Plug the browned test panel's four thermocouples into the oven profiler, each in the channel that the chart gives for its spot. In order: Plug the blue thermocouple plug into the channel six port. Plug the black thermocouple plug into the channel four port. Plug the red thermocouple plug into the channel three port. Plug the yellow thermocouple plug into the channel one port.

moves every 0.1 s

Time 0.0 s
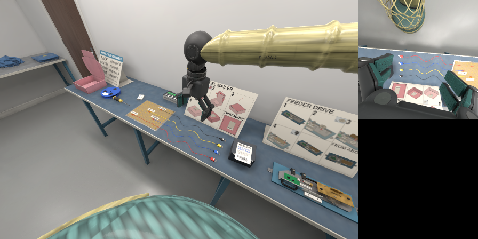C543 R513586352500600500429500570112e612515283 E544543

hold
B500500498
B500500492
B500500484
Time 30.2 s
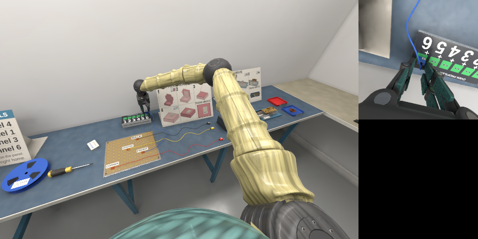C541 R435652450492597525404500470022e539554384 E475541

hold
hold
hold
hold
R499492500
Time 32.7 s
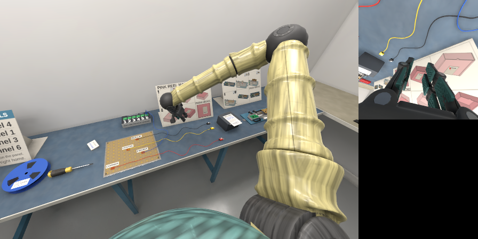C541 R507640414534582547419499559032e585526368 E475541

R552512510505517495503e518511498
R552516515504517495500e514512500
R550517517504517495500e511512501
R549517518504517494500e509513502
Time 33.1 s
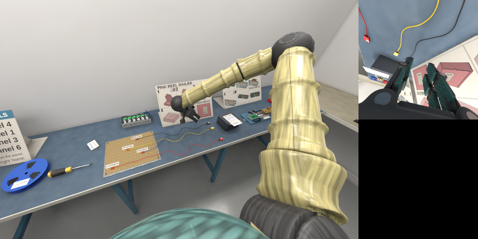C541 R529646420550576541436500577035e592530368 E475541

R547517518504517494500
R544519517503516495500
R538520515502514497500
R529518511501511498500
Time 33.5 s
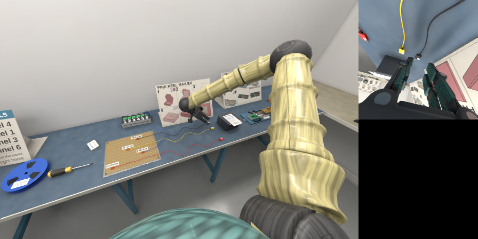C541 R546654427562572531455500589035e595536369 E475541

R521515507501508498500
R514511505501505499500
R509508504501504500500
R506506502500503500500
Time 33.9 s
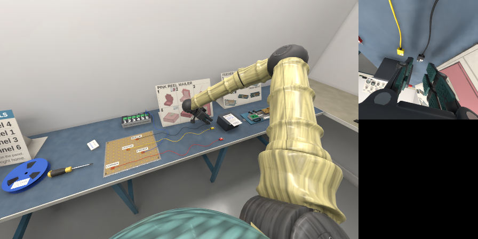C541 R552659429565571527462500593035e596539370 E475541

R504504501500502500500
R502502501
hold
hold
hold
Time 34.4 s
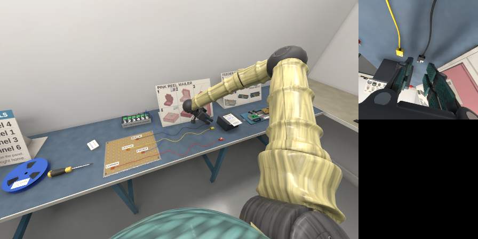C541 R553660430566571526463500593035e596540370 E475541

hold
R503503501
R506506502500501499500
R507507503
R505506502
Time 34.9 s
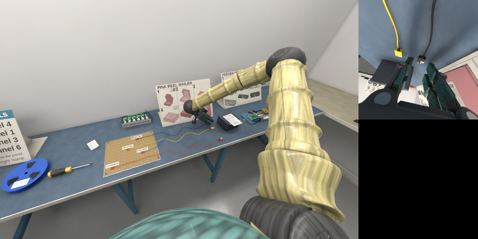C541 R555662431566570525464500593035e595542371 E475541

R504505501
R503503501
R502502501
hold
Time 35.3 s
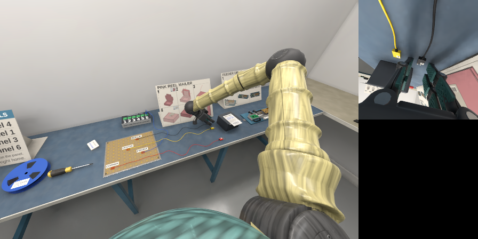C541 R557664431566570525464500593035e596543371 E475541

R500500500500501500500
R500500500500501500480e503504500
Re503503500
hold
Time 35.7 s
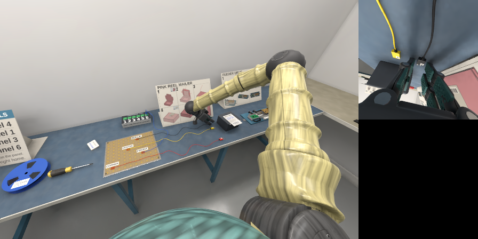C541 R557664431567570525465500594017e597544371 E475541

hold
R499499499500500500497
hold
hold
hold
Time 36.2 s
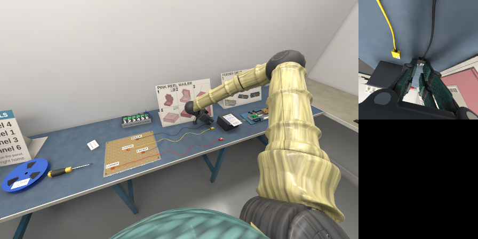C541 R557664431566571525465500594016e597544371 E475541

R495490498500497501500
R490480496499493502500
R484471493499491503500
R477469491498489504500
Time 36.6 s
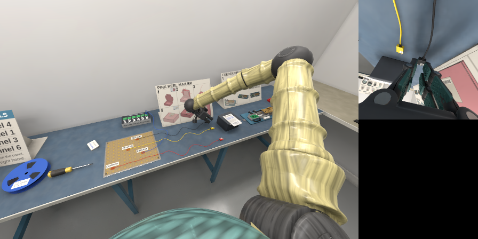C541 R553657430562573529457500590017e599539368 E475541

R466472488497486505500
R457477484496485506500e504487493
R451482481495484507508
R449486481494485507507
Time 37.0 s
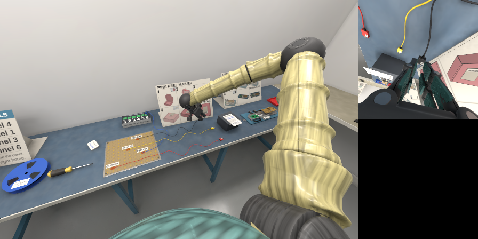C541 R536647424548579538438500579017e601533365 E475541

R449488481494485506500
R449489481494485506500e488493503
R447489482494484506500e487495504
R447490484493484506500e483495505
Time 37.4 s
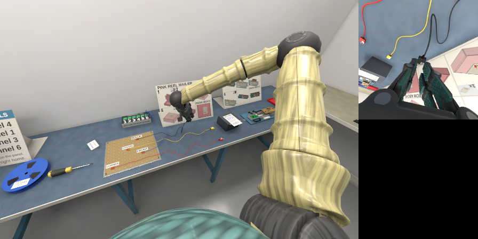C541 R514642416532586540422500563016e595529366 E475541

R446493491492484505500e478497507
R445496498492484505500e475500509
R443499503492485505500e469504512
R443501506492485504500
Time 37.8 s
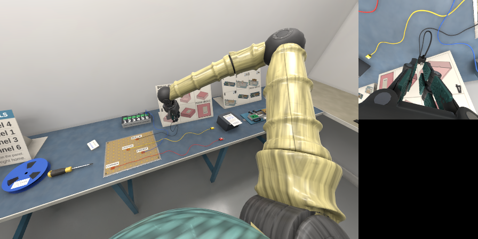C541 R490639414518592535410501543016e583528370 E475541

R444502508492484504500
R444501508492484504500
R444501507492485503500
R445502507493485502500
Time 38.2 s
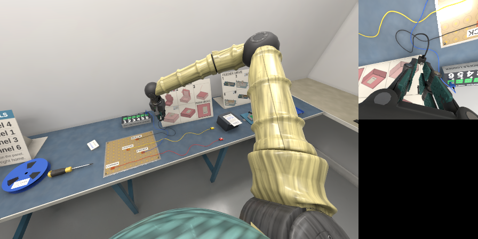C541 R467640417507596526402501521016e568531375 E475541

R444502508492484502500
R444501508492485502500
R445501508492485501500
R446503507492485500500
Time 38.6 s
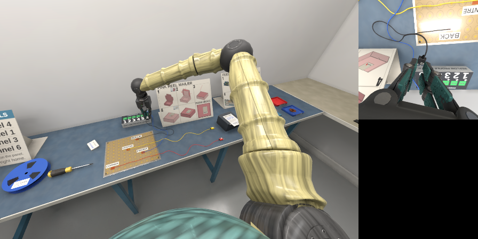C541 R443640421501599515400501498016e550538380 E475541

R453508508492485500500
R463514509493486500500
R477518510495489500500
R487519509496492500500
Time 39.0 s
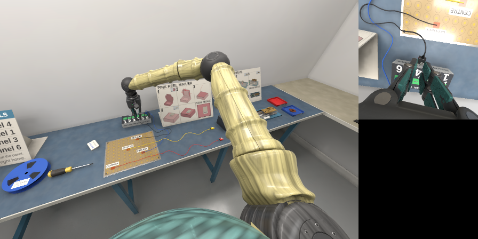C541 R427645424500600504402500478016e534549382 E475541

R493516506497494500500
R496512504498496500500
R498509503499497499500
R499507502
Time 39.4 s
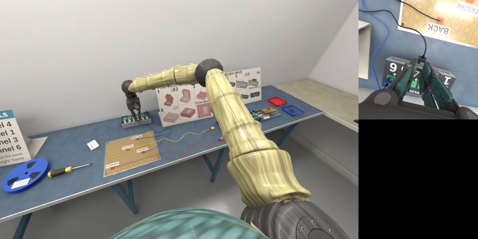C541 R425651427500600500404500471016e530555383 E475541

R500503501500499500500
R501501500
hold
hold
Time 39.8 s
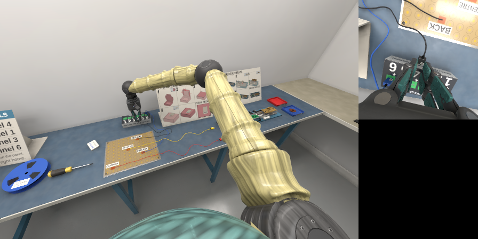C541 R425652427500600500404500471016e530555383 E475541

hold
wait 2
R499502503
R498504506
R498502507504500501500
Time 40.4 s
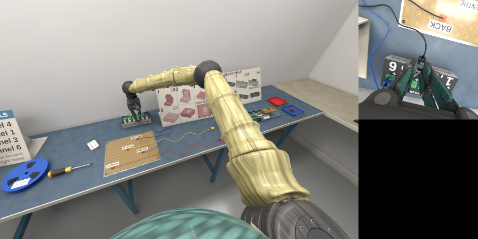C541 R425653428500600500404500471016e529556383 E475541

R498497507509500503500
R498493507511500504500
R498495507512500504500
R497497507512500503500
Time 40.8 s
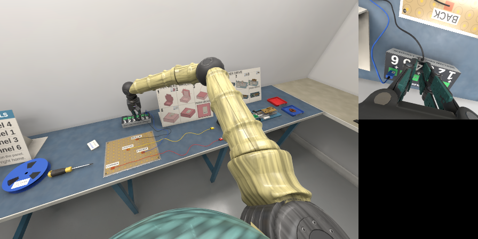C541 R424652431495599514404500471017e532552383 E475541

R497499506511500503500
R498498503508500502500
R500496501503500501490
R500493500
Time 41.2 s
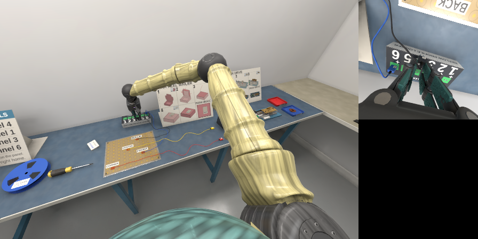C541 R423651433493597525404500471016e533549382 E475541

R500492501
R498493505
R496495511
R494499518
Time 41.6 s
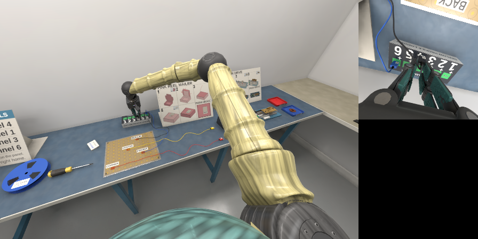C541 R423648436493597525404500471016e532548382 E475541

R493502521
R494502519
R496501514
R497501509
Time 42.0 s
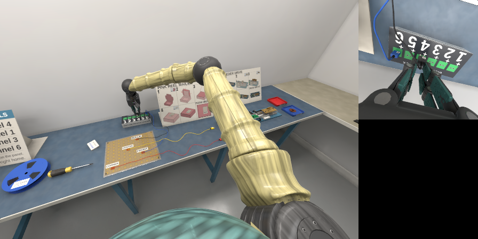C541 R420649443493597524404500471016e528552382 E475541

R498501507
R498500506
R499500504
hold
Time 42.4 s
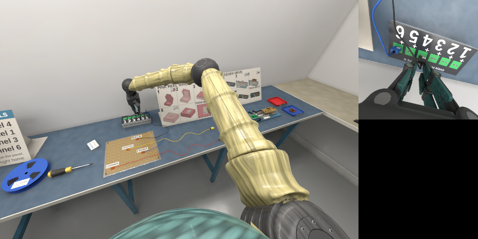C541 R420649446493597525404500471016e526554382 E475541

R500499500
hold
hold
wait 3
R499500499501500500500
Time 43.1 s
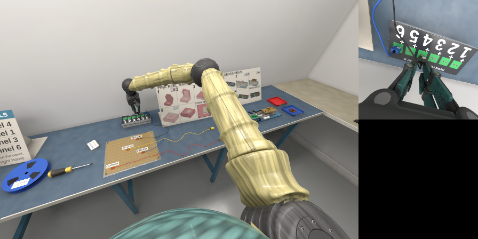C541 R420649446493597525404500471016e526554382 E475541

R499500499502500501500
R499501499502500501500
R500502500501500500500
R500504500
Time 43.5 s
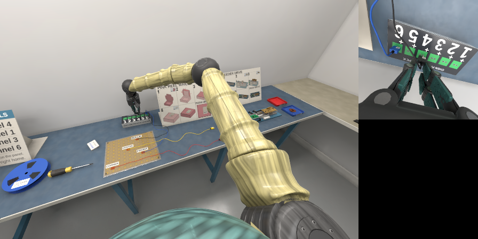C541 R419649446492596527404500471016e527553382 E475541

R500505500
hold
hold
hold
R500506500
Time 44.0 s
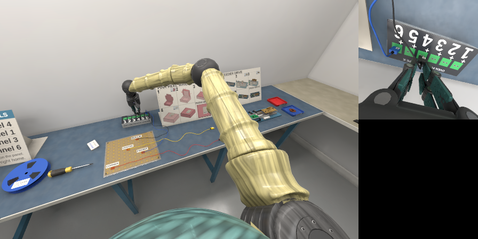C541 R419650446492596527404500471016e526554382 E475541

R499508500
R499510501
R499511501
R499514501
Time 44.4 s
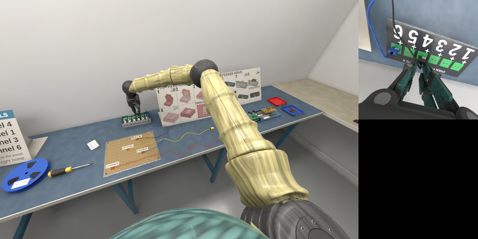C541 R419651447492596526404501471016e525555383 E475541

R499515501
R498515501
hold
hold
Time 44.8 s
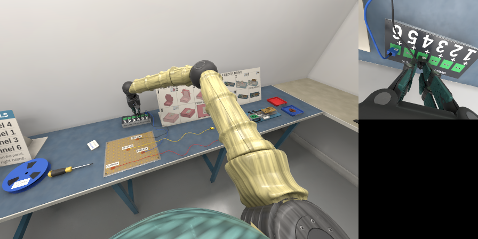C541 R419653447492596526404501471016e525556383 E475541

R499507500
R499504500
R499501500
R499499499
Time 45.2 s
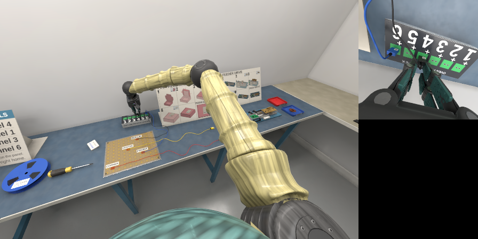C541 R419652446492596527404501471016e526555382 E475541

hold
R500498500
hold
hold
R499498500500500500510
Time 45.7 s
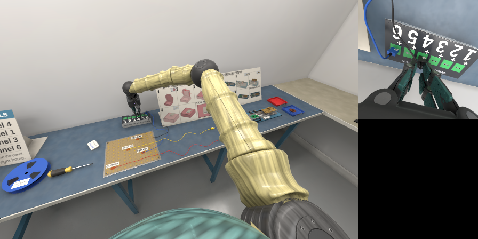C541 R419652446492596527404501471016e526555382 E475541

R499498500500500500506
R500499499
hold
hold
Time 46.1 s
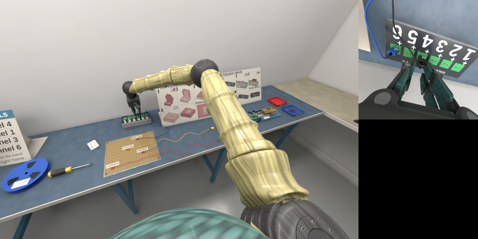C541 R419652446492596527404501471022e526555382 E475541

hold
hold
R500492500
R500483500
R500473499
